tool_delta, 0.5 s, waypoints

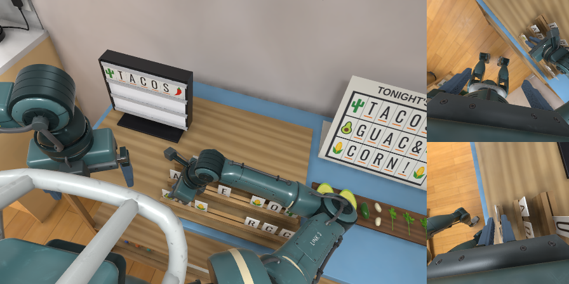R -62 737 378, -43 89 13, 30 0 95, 16. L -179 452 238, 0 100 0, 97 0 24, 110. Base. Camera 832, 5 80 60, 100 -7 0

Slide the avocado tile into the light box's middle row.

R495500510499499500484 L500500500 B500500500
